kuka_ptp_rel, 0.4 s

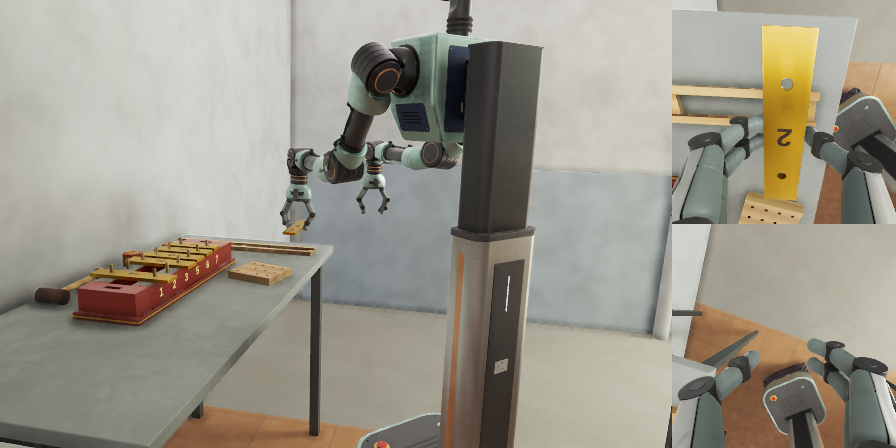R joints 40 -9 54 -12 -88 116, 645 -169 880, 12 -7 -99, -35 -94 3, 51, tips 0 -35 146, 12 33 146, -12 33 147. L joints 34 -7 61 -7 -94 50, 597 181 857, 2 2 -100, -69 -73 -3, 38, tips 0 28 145, 12 -27 147, -12 -27 147. Torso joints 792. Base. Camera -965 973 1222, 84 -51 -20, -52 -86 2

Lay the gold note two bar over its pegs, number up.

R: PTP_REL {A1 -0.02, A2 -0.05, A3 0.06, A4 -0.06, A5 -0.04, A6 0.01}
R: GRIP(51.6)
L: PTP_REL {A1 -4.34, A2 5.89, A3 15.54, A4 5.18, A5 -10.47, A6 -15.89}
L: GRIP(23.1)
